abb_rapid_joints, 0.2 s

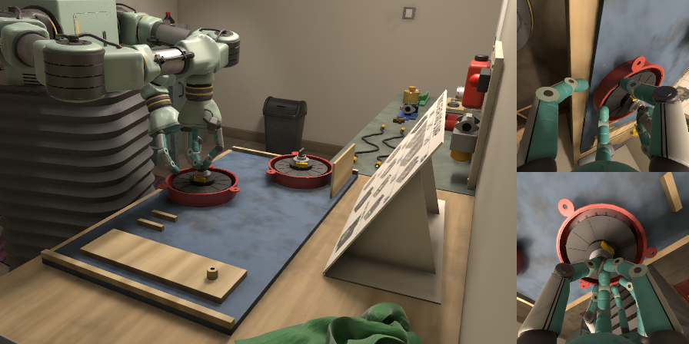R joints 86 43 -88 113 -129 109 29, 454 -195 87, 0 0 -100, -100 -10 0, 4, tips 0 -11 146, 6 4 145, -8 8 144. L joints 84 -2 -103 118 -162 99 120, 384 -138 48, 41 -26 -87, 85 46 26, 52, tips 0 37 146, 29 -16 146, -29 -15 146. Torso joints 374. Base. Camera 768 -1119 452, -18 91 -37, 98 20 3
T_ROB_R: MoveAbsJ [85.7,43.0,-88.4,112.9,-128.7,109.3,28.9], vmax, fine, tool0;
T_ROB_R: g_MoveTo 3.6;
T_ROB_R: Set_thumb [0.0,-10.6,146.3];
T_ROB_R: Set_index [6.4,4.5,144.5];
T_ROB_R: Set_middle [-7.8,7.6,143.5];
T_ROB_L: MoveAbsJ [83.5,-1.8,-103.0,118.1,-162.1,99.1,120.1], vmax, fine, tool0;
T_ROB_L: g_MoveTo 52.5;
T_ROB_L: Set_thumb [0.0,37.1,146.0];
T_ROB_L: Set_index [28.7,-16.4,146.4];
T_ROB_L: Set_middle [-28.8,-15.1,145.9];
Set_torso [373.6];
Set_base [0.0,0.0,0.0];

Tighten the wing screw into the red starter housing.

T_ROB_R: MoveAbsJ [82.0,42.2,-82.7,112.6,-133.0,115.0,62.5], vmax, fine, tool0;
T_ROB_R: g_MoveTo 0.0;
T_ROB_R: Set_thumb [1.0,3.0,139.1];
T_ROB_R: Set_index [-1.8,-8.0,136.6];
T_ROB_R: Set_middle [-7.7,-1.1,141.5];
T_ROB_L: MoveAbsJ [82.3,-1.0,-102.5,117.2,-160.7,97.6,119.3], vmax, fine, tool0;
T_ROB_L: g_MoveTo 46.1;
T_ROB_L: Set_thumb [0.0,32.1,145.6];
T_ROB_L: Set_index [26.0,-15.2,144.9];
T_ROB_L: Set_middle [-26.4,-14.9,145.6];
Set_torso [370.2];
Set_base [0.2,0.1,0.0];
